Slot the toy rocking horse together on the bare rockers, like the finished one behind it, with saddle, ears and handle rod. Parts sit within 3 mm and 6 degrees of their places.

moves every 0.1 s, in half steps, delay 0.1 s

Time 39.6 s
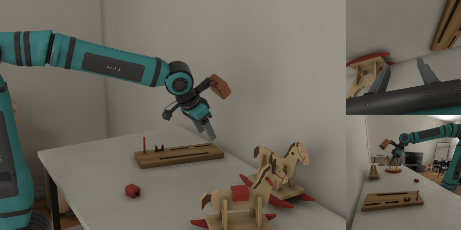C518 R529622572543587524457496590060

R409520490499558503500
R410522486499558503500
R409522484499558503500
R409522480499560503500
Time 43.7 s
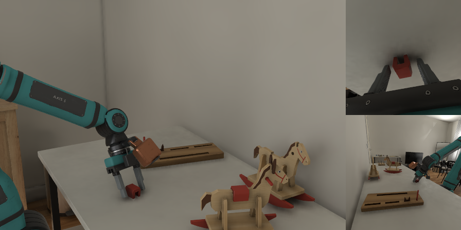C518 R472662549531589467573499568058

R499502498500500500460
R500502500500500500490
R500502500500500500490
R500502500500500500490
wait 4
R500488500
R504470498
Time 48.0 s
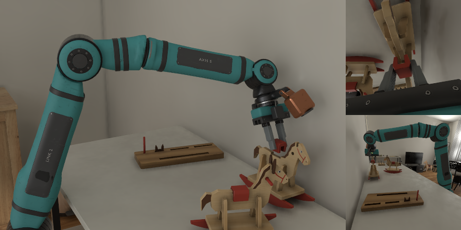C518 R583623548522589460587500548033

R496502502
R496506502500498500500
R496510502498498501500
R496514500
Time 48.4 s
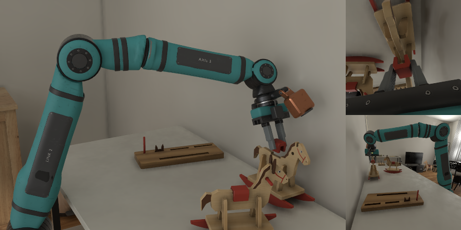C518 R583624548522589460587500549033

R496516500
R497516499
R497514499
R498514501
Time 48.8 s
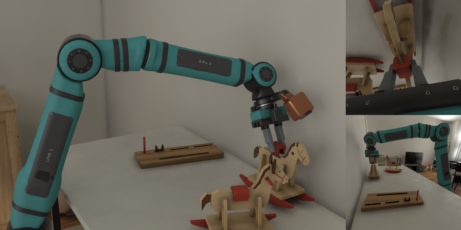C518 R583626548522589460587501549033

R498512501
R498512501
R497512499
R497512499
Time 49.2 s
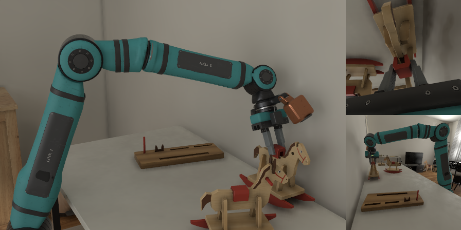C518 R583628548522589460587501549033

R497512499
R497512499
R496514500
R496514500
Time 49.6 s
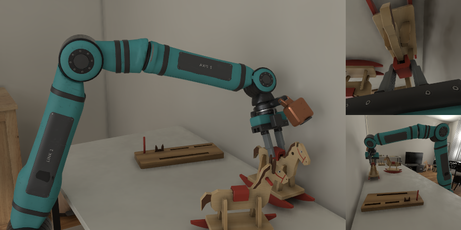C518 R583630548522589460587501549033

R496512502
R498510501
hold
hold
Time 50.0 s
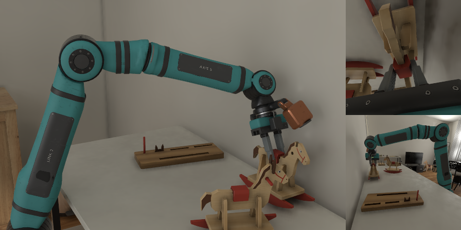C518 R583632548522589460587501549033

R497500499
hold
hold
R497500499500500500517
hold
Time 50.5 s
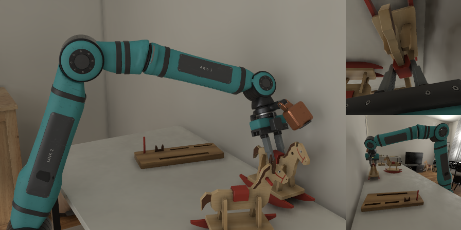C518 R583633548522589460587501549035

hold
hold
R496494502
R494480507
R490458513
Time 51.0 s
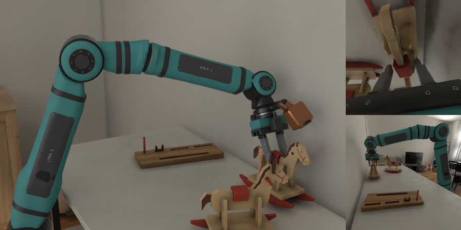C518 R583632548522589460587501549050

R485434521
R471422529500496500500
R451420542500492500500
R427430554499484498474
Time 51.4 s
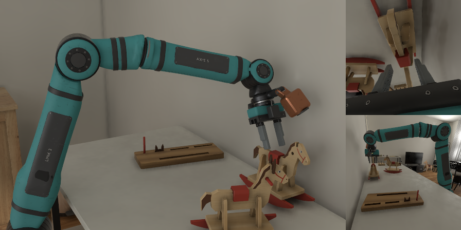C518 R580622552522589460587501550050

R406446565499476498500
R394462568498466496500
R390478570499458498500
R392492569501454497500
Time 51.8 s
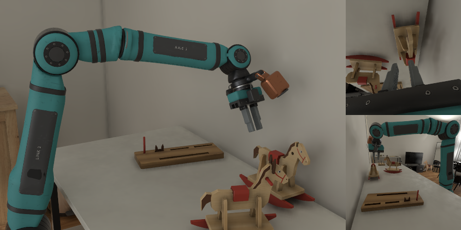C518 R565613563529588463578500562024

R395504570501454497500
R395516570500454496500
R395524570500454496500
R397530569501454497500
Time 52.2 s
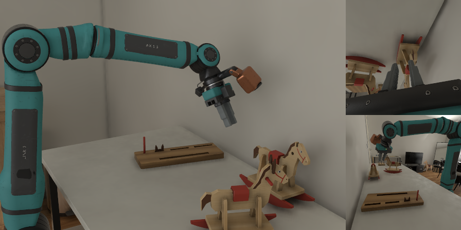C518 R548614575540587472559499581024

R397534569501454497500
R397536569499454498500
R394536568499454498500
R392536569501454497500
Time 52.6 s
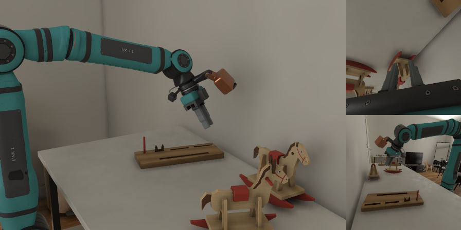C518 R533618585547586481538499592024

R390534570501454497500
R390534570501454497500
R390532570501456497500
R390532570502456499500
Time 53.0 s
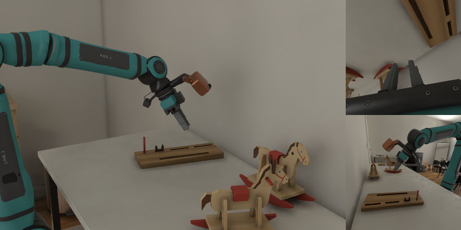C518 R513625598552585495509500600024

R389532570502456499500
R389536572500456500500
R387538573500460500500
R392540573500466500500
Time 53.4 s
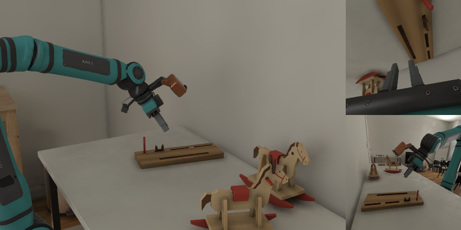C518 R494630610553584508484500599024

R402544567502474499500
R424548558502484499500
R456550545503490501500
R483548531501496502500
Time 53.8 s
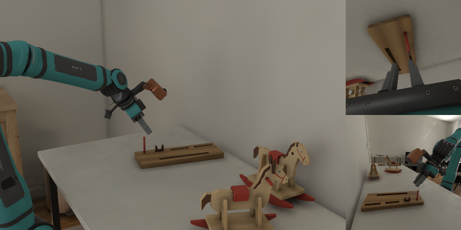C518 R480636620552584515470501596024

R501540519
R508530510
hold
hold
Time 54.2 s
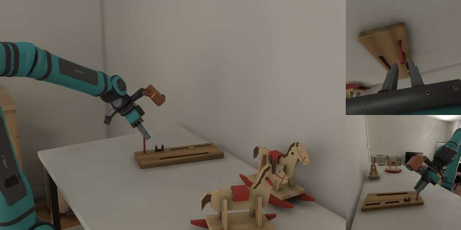C518 R479643625551584516469500595024

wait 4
R501502497
R503502497
hold
R501502497
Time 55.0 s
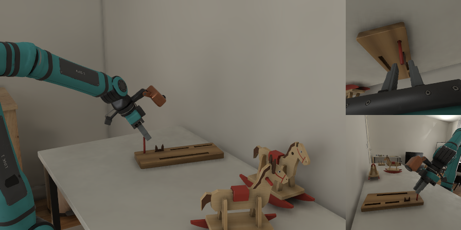C518 R479644625551584517469500595024

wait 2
R504510500
R510520504
R523538508
R531552511
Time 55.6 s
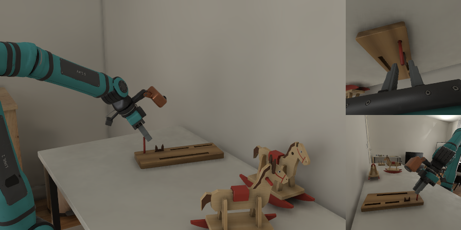C518 R480644624551584517469500595024

R533554512
R530550509
R522536506
R514526503
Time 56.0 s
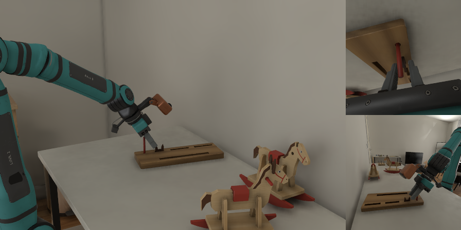C518 R485653627551584516469500595024

hold
R502506499
hold
R499502498502500499476
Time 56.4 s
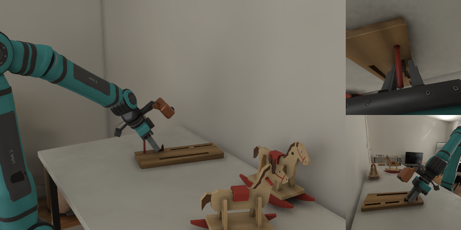C518 R487656627551584517469500595024

hold
hold
hold
hold
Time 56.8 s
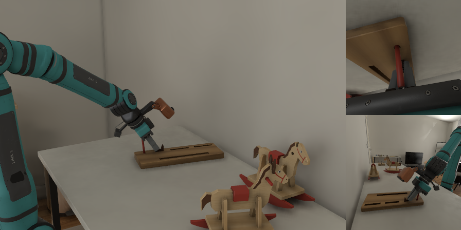C518 R487657627551584517469500595005

hold
R499486498
R501470497
R504442494
R512420486
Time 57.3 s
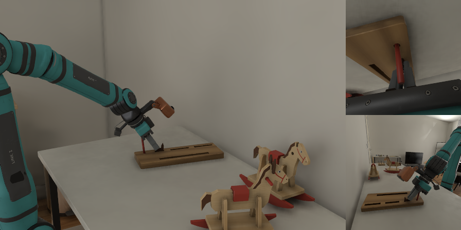C518 R487656627551584517469500595005

R534406466
R559406443500498500500
R584412421
R600422406499496498500
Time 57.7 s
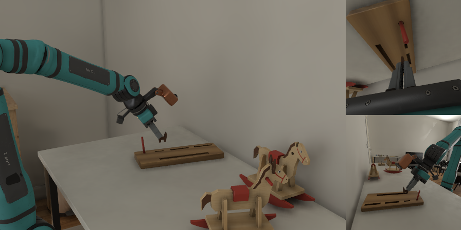C518 R492641623551584517468499595005

R607434399499494498500
R610442395499494498500
R611446393497494499500
R613450392497494499500
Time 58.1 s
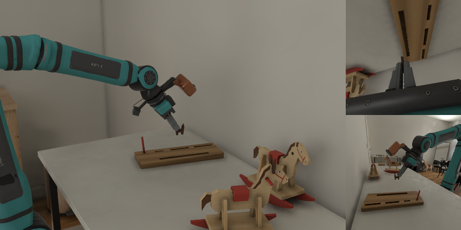C518 R509628607550584519465499594005

R613450392497492499500
R613452392500492500500
R613450392499494498500
R615452391500494500500
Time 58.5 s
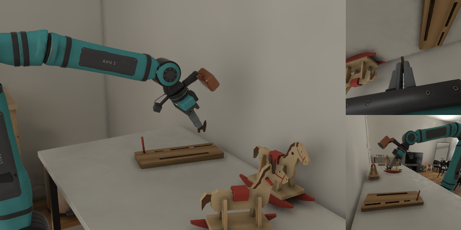C518 R527619590549584521461500592005

R615452391499494498500
R615456391498492501500
R613456392497494499500
R613458392497494499500
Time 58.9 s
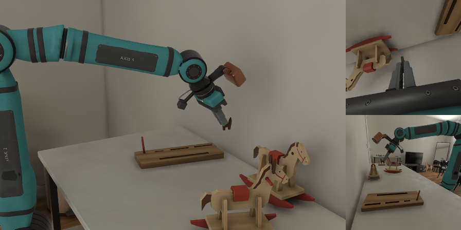C518 R544612574548584523458499591005

R613458392499494498500
R613462392500494500500
R613464392500494500500
R612468395500494500500
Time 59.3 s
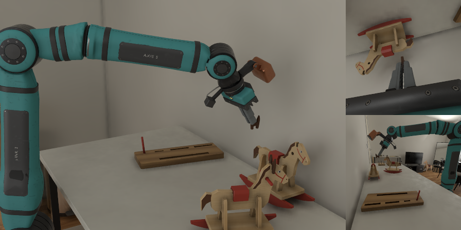C518 R563605556547585524454500589005

R602472403499496498500
R590480415
R567490433
R549502451
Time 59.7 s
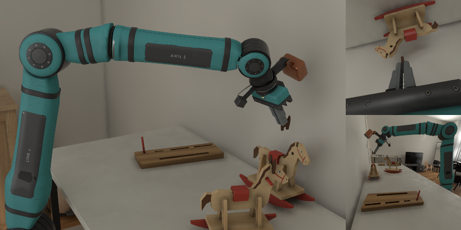C518 R584599537546585526451500587005

R527514471
R512518486
R502516495
hold
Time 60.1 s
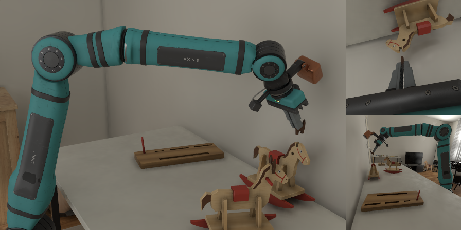C518 R591600531547585526451500587005

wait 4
R496500500
R494500502500498500500
hold
hold
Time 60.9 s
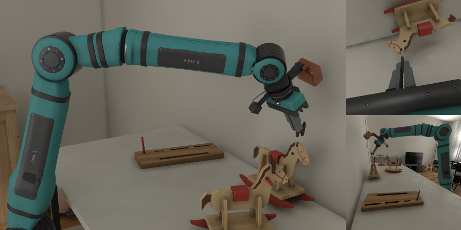C518 R591601530547585526451500587005

R497498499500500500500
hold
R497500499
hold
R497510497
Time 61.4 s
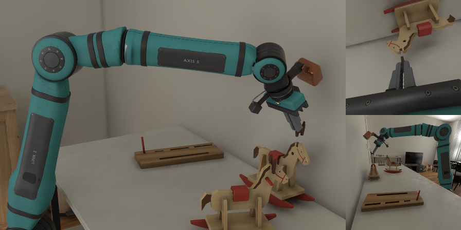C518 R591601531546585526451500587005

R498518494502500499500
R498526494
R497528497
R496526502
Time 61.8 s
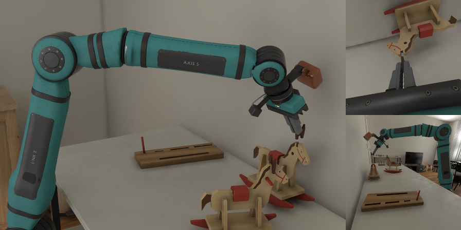C518 R591604530546585526451500587005

R496522502
R498518501
R497518499
R497518499
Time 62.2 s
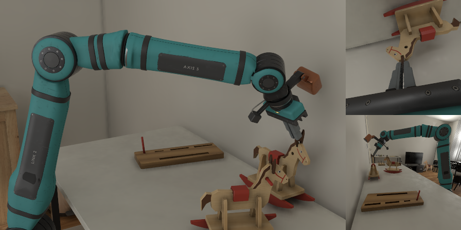C518 R591608530546584527451500587005

R497516499
R497514499
R497512499
hold
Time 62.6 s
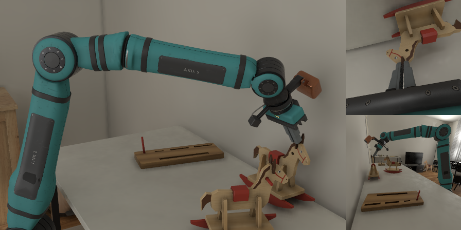C518 R591610530546584527451500587005

R496504502
hold
hold
R497500499
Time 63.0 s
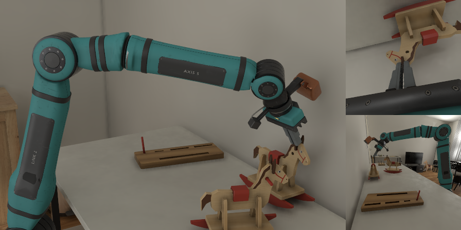C518 R591612530546584527451500587005

hold
hold
R497500499499500498512
hold
hold
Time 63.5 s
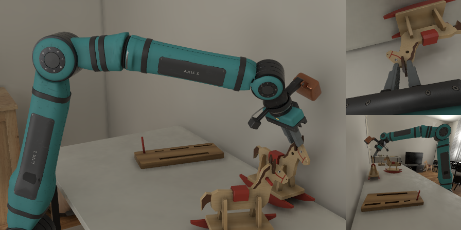C518 R591612530547584527451500587017

R498500501500500500500
R496498500
R493486499
R487470495
R478448490
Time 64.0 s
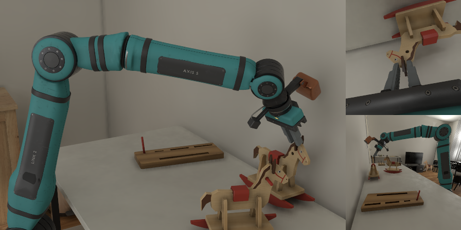C518 R590611530547584526451500587017

R469434489
R455434501
R437444520502496499511
R412464548501492497500
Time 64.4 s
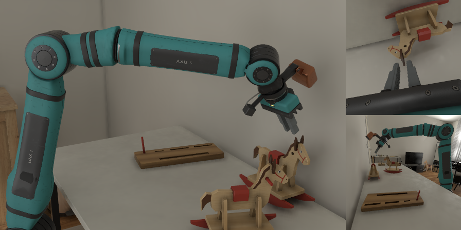C518 R586602529547584526451500587017

R390484568503486497500
R376500582504480494500
R373512586506476493500
R373522586505472491500
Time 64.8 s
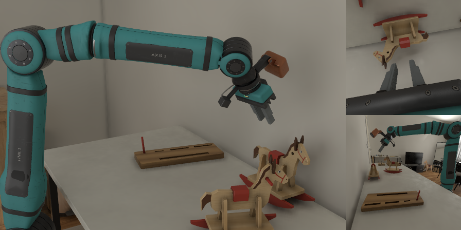C518 R568598540547583532444500583028

R374530583505472491500
R373536579506470493500
R374538577506470493500
R373542575506470493500
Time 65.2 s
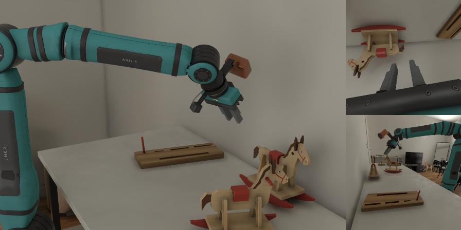C518 R547603554545579541431501572028

R373544575506470493500
R373546575506470493500
R372548573508470492500
R374548572508472492500
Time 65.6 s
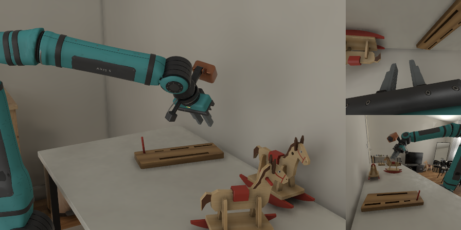C518 R529609565541577550421503561028

R374548572508472492500
R376548576505470491500
R376548578505470491500
R379548579506470493500
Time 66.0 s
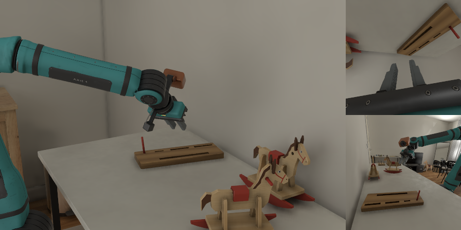C518 R508617578536573559412505548028

R381546582506470493500
R382546586506472493500
R386548591506474493500
R394550594505478496500
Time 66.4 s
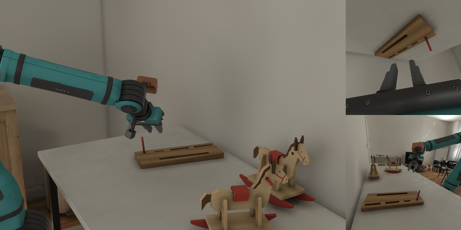C518 R485625594528569567405509531028

R409552594505482496500
R439552586
R466552575502494499500
R490542554
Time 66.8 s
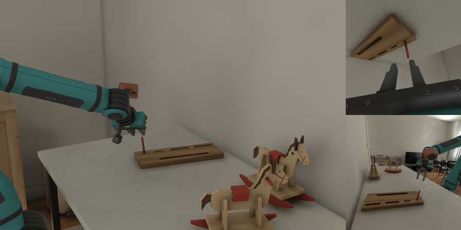C518 R472633607524567570403511522028

R502532536
R503518518
hold
hold
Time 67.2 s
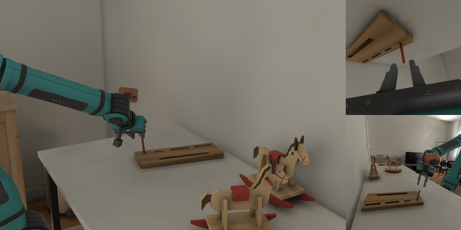C518 R471639615523567570403511521028

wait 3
R504502498
hold
hold
R501502497
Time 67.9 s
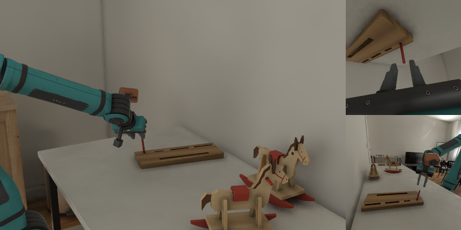C518 R471639615523567571403511521028

hold
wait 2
R500508506500498500500
R504514516
R508526529
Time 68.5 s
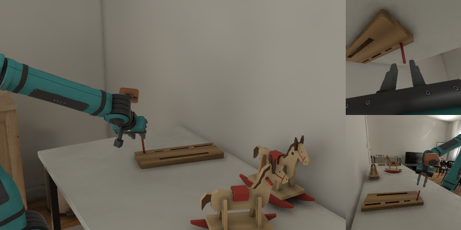C518 R471640615523567571403511521028

R512536538
R511540541
R511536537
R509526527
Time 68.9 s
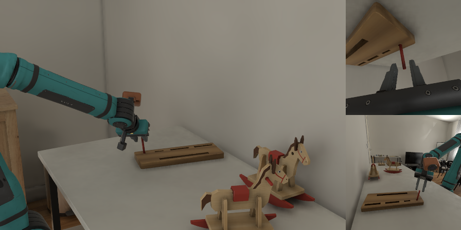C518 R473644621522567571403511521028

R505518517
hold
R501506502
hold
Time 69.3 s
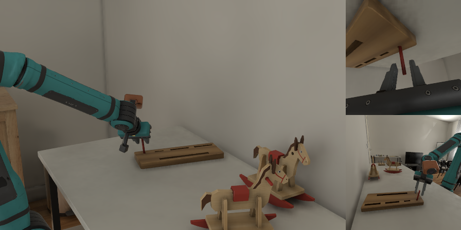C518 R474648625522567571403510521028

R499502498500500500472
hold
hold
hold
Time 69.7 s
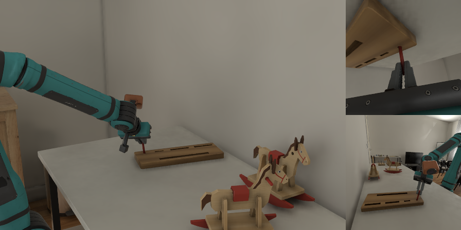C518 R474648625522567571403511521007

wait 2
R499486498
R499470498
R503446497
R507430491503504503500
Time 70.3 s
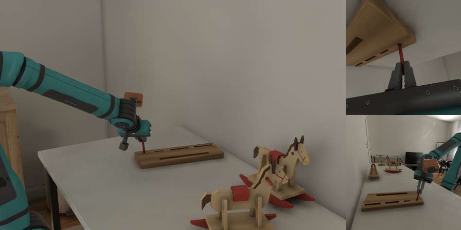C518 R474645625522567571403510521007

R521426478508510510500
R535434464511518517500
R551452451517526525500
R559466443521532530500
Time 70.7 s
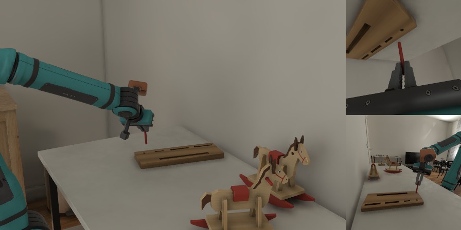C518 R478633621523566572404503527007

R560478442525538535500
R559486445526540537500
R556492448525542539500
R555494449526542541500
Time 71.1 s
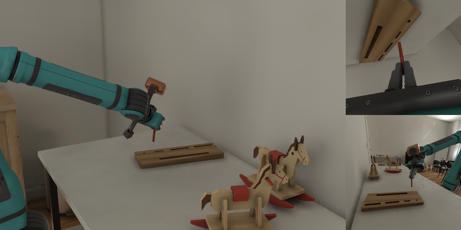C518 R488629612525560576413479545007

R555496449528542540500
R554496447527542539500
R554496447527542539500
R556496446525542539500
